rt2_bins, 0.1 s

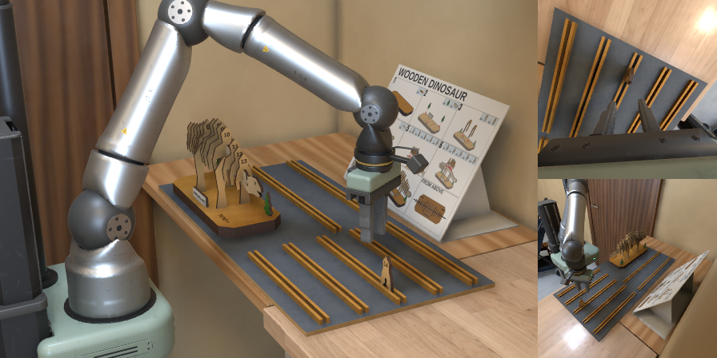R 471 -198 116, -1 1 -100, -87 -49 0, 34. Base. Camera -283 -1441 750, 38 86 -34, 91 -42 -3

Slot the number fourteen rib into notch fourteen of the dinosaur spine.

0 130 121 125 128 128 123 176 128 128 128
